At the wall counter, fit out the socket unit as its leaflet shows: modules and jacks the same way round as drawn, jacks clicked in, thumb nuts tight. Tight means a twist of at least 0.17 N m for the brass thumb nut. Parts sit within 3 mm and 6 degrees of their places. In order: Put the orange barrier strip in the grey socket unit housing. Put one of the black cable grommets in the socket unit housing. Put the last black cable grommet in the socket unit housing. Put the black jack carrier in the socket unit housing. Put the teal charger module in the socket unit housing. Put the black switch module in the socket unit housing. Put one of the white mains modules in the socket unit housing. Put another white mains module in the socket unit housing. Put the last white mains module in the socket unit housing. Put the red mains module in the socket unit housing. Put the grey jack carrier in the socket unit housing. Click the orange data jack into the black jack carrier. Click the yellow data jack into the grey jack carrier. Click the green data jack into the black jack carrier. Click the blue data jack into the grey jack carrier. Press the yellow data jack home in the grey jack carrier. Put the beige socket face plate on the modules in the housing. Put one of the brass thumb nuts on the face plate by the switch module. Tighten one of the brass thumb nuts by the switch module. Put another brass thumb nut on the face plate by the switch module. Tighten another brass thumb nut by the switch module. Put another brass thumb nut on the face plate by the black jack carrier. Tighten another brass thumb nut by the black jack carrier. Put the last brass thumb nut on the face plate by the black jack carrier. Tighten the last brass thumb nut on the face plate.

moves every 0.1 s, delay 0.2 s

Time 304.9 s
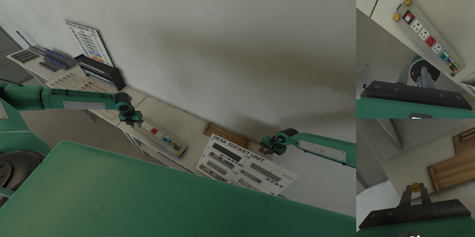C556 R634691318500600500426500568023e655572253 L436659346500600500600500496032e360563311 E514555

R445499527
R444499528
R445500528e471510540
R445500528e467507542
R445499528501500500500e466509538
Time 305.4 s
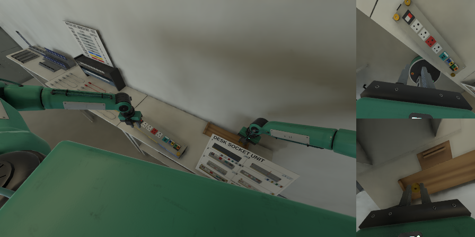C556 R605692333500600500426500568023e644577273 L436660345500600500600500496032e360563311 E514555

R445498528e463511536
R445499527
R445499527501499500500
R445499525500498500500
R442498520500493500500
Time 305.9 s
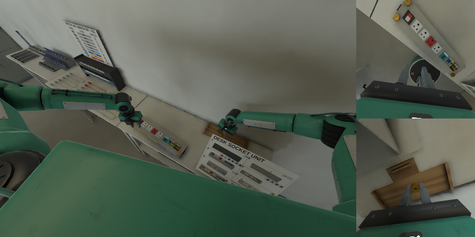C556 R576692349500600500426499568023e626581292 L436660345500600500600500496032e360563311 E514555

R441499511501486500500
R441499497501476500500
R442499484500468500500
R448499473500462500500
R452499466500457500500
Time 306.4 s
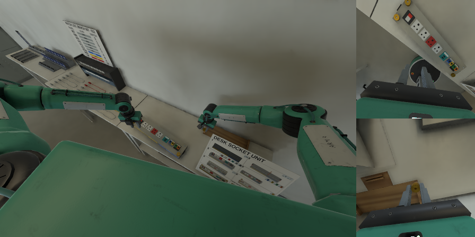C556 R545692356500600500414500551023e605586305 L436660345500600500600500496032e361563310 E514555

R455499463500456500500e474497511
R457499463499458500500e471497511
R464499469499465500500
R473499477499473500500
R485499486500484500500
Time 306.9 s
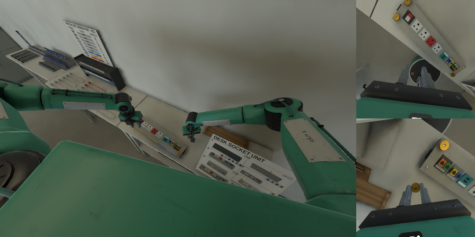C556 R519692340500600501403500478023e591585311 L436659345500600500600500496032e361562311 E514555

R494499492500493500500
R499499497500497501500
R500499498
hold
hold
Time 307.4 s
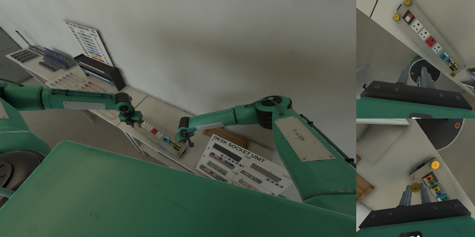C556 R511692334500600500413500451023e585585313 L437660345500600500600500496032e361563311 E514555

hold
hold
hold
R502499499
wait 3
Re494495503
